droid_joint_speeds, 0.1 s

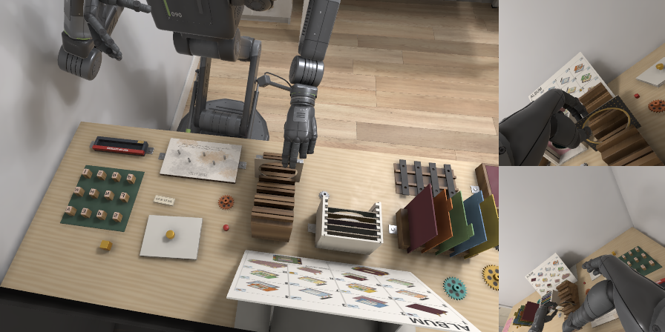R joints 79 4 -23 124 43 -111 119, 427 27 402, 21 92 -32, 93 -29 -22, 96, tips 15 -12 123, 21 106 124, 4 106 125, -13 107 122, -28 104 102. L joints -17 144 -16 118 158 29 -15, 526 412 147, 46 4 -89, -89 -8 -46, 14, tips 15 -33 124, 24 -61 126, 6 -62 126, -10 -40 66, -22 -39 60. Torso joints 246. Base. Camera 947 431 860, -47 -14 -87, -23 97 -3

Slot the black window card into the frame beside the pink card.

[0.00, 0.00, 0.00, 0.00, 0.00, 0.00, 0.00, 0.00, 0.000, 0.000, 0.000, 0.000, 0.000, 0.000, 0.000, 0.000, 0.000, 0.000, 0.000, 0.000, 0.000, 0.000, 0.000, 0.00, 0.00, 0.00, 0.00, 0.00, 0.00, 0.00, 0.92, 0.009, -0.101, -0.020, 0.000, 0.000, 0.000, 0.000, 0.000, 0.000, 0.000, 0.000, 0.000, 0.000, 0.000, 0.000, 0.000, 0.000, 0.000, 0.00]
